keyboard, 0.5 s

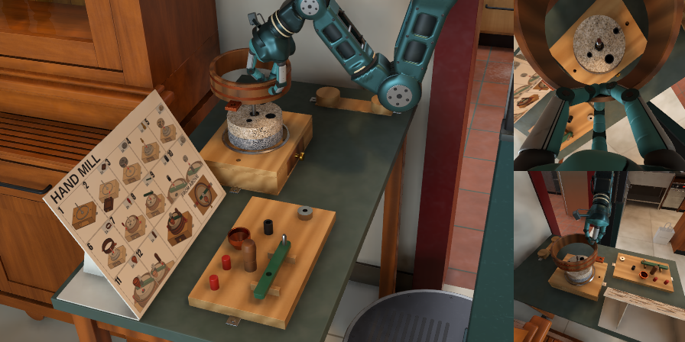R -17 735 1398, -12 97 23, 99 13 -1, 2, tips 0 -5 150, 5 3 152, -15 9 151. Base. Camera 1785, -3 57 82, 100 6 0

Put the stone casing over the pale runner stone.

> f36 k1 e1 l2 z59 index 0 -1 0
